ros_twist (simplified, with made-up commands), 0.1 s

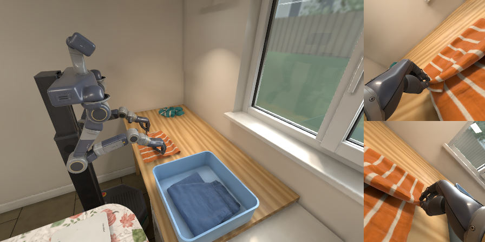R 376 -199 862, 23 1 -97, 97 4 23, 0, tips 17 45 122, 23 57 125, 4 52 123, -13 51 122, -27 52 109. L 368 111 859, 24 -1 -97, -97 5 -24, 0, tips 17 -41 124, 23 -52 126, 3 -45 124, -13 -47 122, -27 -49 109. Base. Camera 139 -1055 1542, 37 81 -46, 91 -41 0

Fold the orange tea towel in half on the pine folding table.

right_twist: {linear: {x: -0.073, y: -0.005, z: -0.048}, angular: {x: 0.00, y: -0.09, z: 0.00}}
right_gripper: {position: 0.000}
right_thumb: {thumb_x: 0.000, thumb_y: 0.000, thumb_z: 0.000}
right_index: {index_x: 0.000, index_y: 0.000, index_z: 0.000}
right_middle: {middle_x: 0.000, middle_y: 0.000, middle_z: 0.000}
right_ring: {ring_x: 0.000, ring_y: 0.000, ring_z: 0.000}
right_little: {little_x: 0.000, little_y: 0.000, little_z: 0.000}
left_twist: {linear: {x: -0.075, y: -0.007, z: -0.047}, angular: {x: 0.00, y: -0.08, z: 0.00}}
left_gripper: {position: 0.000}
left_thumb: {thumb_x: 0.000, thumb_y: 0.000, thumb_z: 0.000}
left_index: {index_x: 0.000, index_y: 0.000, index_z: 0.000}
left_middle: {middle_x: 0.000, middle_y: 0.000, middle_z: 0.000}
left_ring: {ring_x: 0.000, ring_y: 0.000, ring_z: 0.000}
left_little: {little_x: 0.000, little_y: 0.000, little_z: 0.000}
cmd_vel: {linear: {x: 0.000, y: 0.000}, angular: {z: 0.00}}
